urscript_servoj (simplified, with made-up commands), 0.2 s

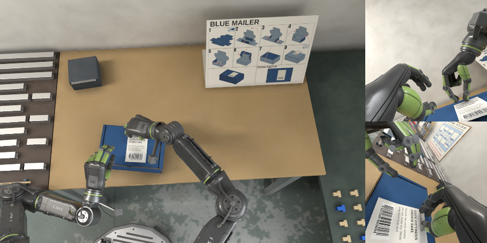R joints 90 28 -92 80 121 -43 -40, 541 23 102, 6 26 -96, 20 94 26, 10, tips 7 33 125, 24 58 125, 6 59 125, -10 41 66, -22 39 60. L joints 46 35 -82 137 -50 -93 87, 446 77 150, 90 -10 -43, -44 -15 -88, 31, tips 15 -24 125, 24 -70 126, 7 -70 125, -10 -40 66, -21 -39 59. Torso joints 298. Base. Camera 194 -231 1290, 34 7 -94, 19 -98 0
right: servoj([1.5683, 0.4853, -1.6067, 1.4008, 2.1039, -0.7451, -0.6950])
right: rq_move(228)
right: set_thumb([0.007, 0.033, 0.125])
right: set_index([0.024, 0.058, 0.125])
right: set_middle([0.006, 0.059, 0.125])
right: set_ring([-0.010, 0.041, 0.066])
right: set_little([-0.022, 0.039, 0.060])
left: servoj([0.7946, 0.6064, -1.4286, 2.3939, -0.8767, -1.6257, 1.5105])
left: rq_move(172)
left: set_thumb([0.015, -0.024, 0.125])
left: set_index([0.024, -0.070, 0.126])
left: set_middle([0.007, -0.070, 0.125])
left: set_ring([-0.010, -0.040, 0.066])
left: set_little([-0.021, -0.039, 0.059])
set_torso([0.298])
set_base([0.000, 0.000, 0.0000])

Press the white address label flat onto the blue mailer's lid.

right: servoj([1.5853, 0.5515, -1.6527, 1.5471, 2.0600, -0.6771, -0.6167])
right: rq_move(209)
right: set_thumb([0.006, 0.026, 0.126])
right: set_little([-0.021, 0.039, 0.060])
left: servoj([0.8357, 0.7413, -1.3796, 2.4334, -0.7855, -1.5609, 1.5699])
left: rq_move(170)
left: set_thumb([0.015, -0.023, 0.124])
left: set_middle([0.007, -0.070, 0.126])
